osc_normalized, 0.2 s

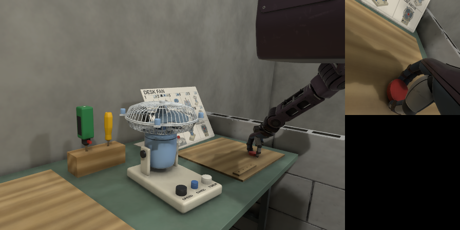R 466 -459 21, 0 0 -100, 94 -35 0, 36, tips 13 15 104, 20 63 105, 5 63 105, -9 34 53, -18 33 49. Base. Camera -127 381 363, 81 -55 -20, -56 -83 4

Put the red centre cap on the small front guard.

[-0.003, 0.003, 0.070, 0.000, 0.000, 0.000, 0.49, 0.000, 0.000, 0.000, -0.001, -0.020, -0.009, 0.001, -0.019, -0.009, 0.000, 0.000, -0.008, 0.002, 0.000, -0.008, 0.000, 0.000, 0.000]
